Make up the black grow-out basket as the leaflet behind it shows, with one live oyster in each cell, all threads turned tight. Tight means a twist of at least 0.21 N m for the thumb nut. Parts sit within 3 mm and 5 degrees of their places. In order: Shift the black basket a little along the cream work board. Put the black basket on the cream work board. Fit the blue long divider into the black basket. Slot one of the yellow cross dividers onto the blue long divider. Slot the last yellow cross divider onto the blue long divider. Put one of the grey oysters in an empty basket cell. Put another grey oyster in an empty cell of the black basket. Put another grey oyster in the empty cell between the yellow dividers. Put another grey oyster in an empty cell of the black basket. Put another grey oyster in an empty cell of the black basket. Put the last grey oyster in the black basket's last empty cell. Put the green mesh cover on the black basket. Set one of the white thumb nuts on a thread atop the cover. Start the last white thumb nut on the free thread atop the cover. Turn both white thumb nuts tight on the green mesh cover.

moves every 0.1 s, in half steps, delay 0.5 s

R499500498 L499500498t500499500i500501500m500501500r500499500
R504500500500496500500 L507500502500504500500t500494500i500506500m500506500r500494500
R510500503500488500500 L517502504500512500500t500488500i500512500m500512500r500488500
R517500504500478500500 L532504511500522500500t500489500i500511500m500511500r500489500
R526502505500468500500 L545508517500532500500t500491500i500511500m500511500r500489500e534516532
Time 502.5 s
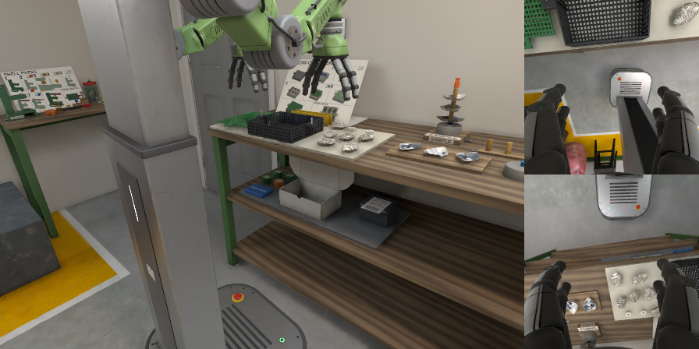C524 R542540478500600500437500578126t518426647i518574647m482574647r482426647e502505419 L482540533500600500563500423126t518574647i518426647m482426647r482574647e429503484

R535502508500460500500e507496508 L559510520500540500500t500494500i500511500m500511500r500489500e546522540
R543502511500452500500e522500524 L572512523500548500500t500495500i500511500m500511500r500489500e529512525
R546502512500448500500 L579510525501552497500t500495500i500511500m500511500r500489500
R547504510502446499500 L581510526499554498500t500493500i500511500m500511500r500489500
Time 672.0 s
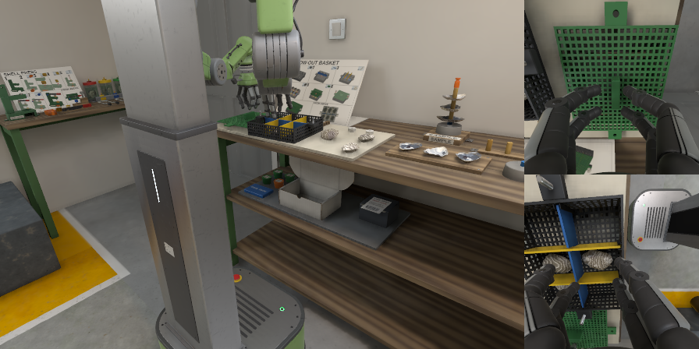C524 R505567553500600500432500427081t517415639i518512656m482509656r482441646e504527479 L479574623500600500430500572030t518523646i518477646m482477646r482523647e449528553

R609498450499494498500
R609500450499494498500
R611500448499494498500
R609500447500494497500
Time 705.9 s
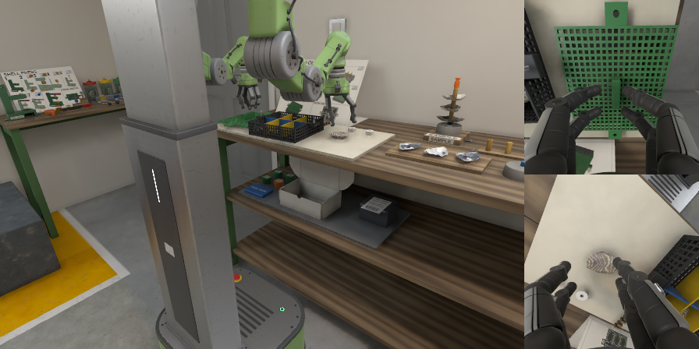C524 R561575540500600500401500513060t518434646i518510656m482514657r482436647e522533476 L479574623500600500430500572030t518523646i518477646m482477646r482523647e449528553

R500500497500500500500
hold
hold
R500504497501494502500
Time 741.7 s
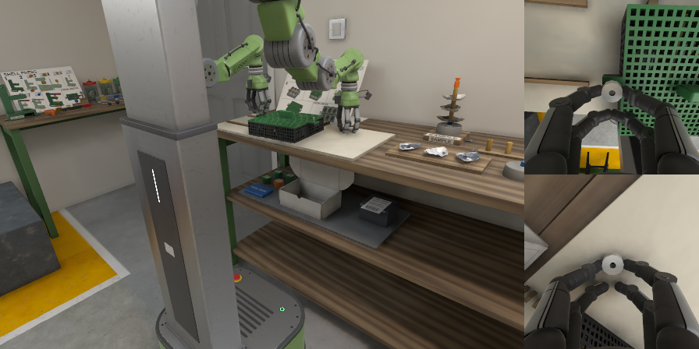C524 R577590558500600499516499401023t518483646i518522647m482507643r482492643e535528494 L490574589500600500575499434021t518519646i518482646m482495640r482505640e443526529

R474422487501478502500
R458420479500464500500
R439436470499448498500
R426460462498434501500
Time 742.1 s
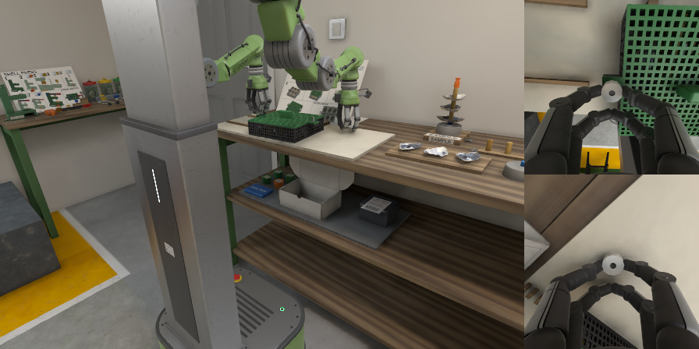C524 R577587558500600499517499401021t519484646i518521646m482504641r482495641e534528493 L490574589500600500575500434021t518519646i518482646m482495641r482505641e443526529

R419482459498428501500
R419492459498428501500
R421500461498430501500
R427500463498434501500
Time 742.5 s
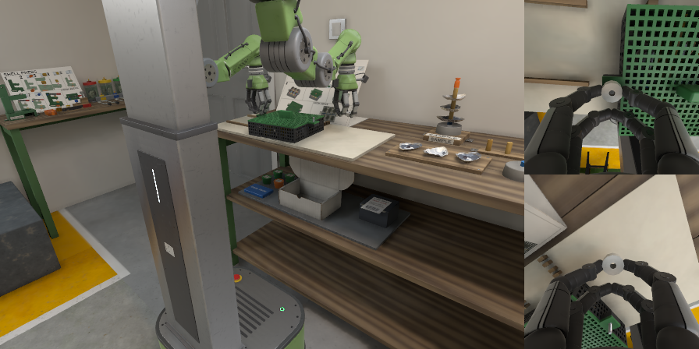C524 R572572556500600501531500405021t519484646i518521646m482504641r482495641e532525491 L490574589500600499575500434021t518519646i518482646m482495641r482505641e443526529

R438500468498444501500 L499500498
R450500474498456501500 L499502498
R466502483498470501500 L499504498
R477500489498480501500
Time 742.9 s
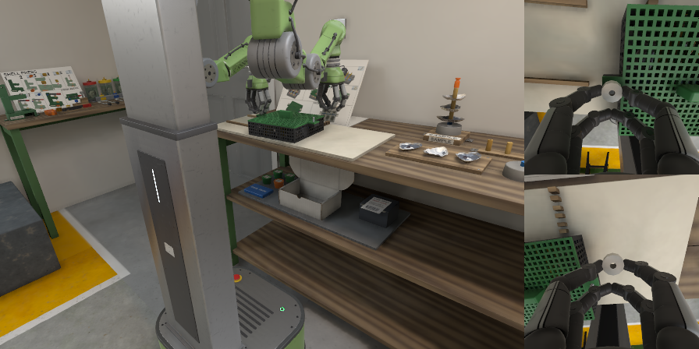C524 R556566548501600501573500431021t519484646i518521646m482504641r482495641e522525481 L490574589500600499575499434021t518519646i518482646m482495641r482505641e443526529

R488500494498490501500 L499502498
R495500496
hold
hold
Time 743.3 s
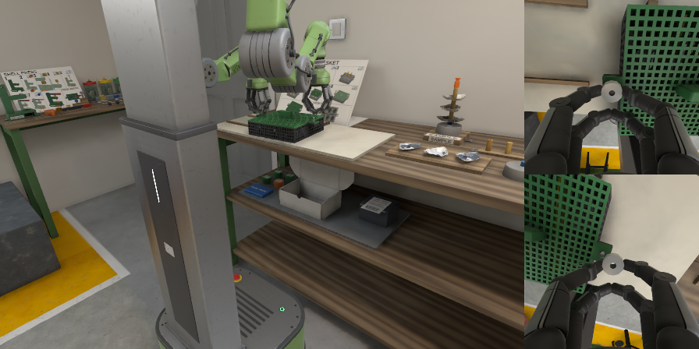C524 R543566541501600501594499466021t519484646i518521646m482504641r482495641e514526473 L490574589500600500575499434021t518518646i518482646m482495641r482505641e443526530

hold
hold
hold
R498500501
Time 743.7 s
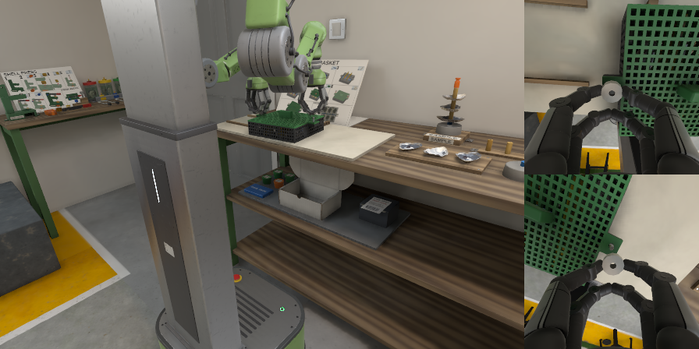C524 R540566540500600500597500475021t519484646i518521646m482504641r482495641e513525471 L490574589501600500575500434021t518518646i518482646m482495641r482505641e443526529

R501502504
R500506507
R500506507e501494504
R500506507
R500504507
R500506507
R500504507
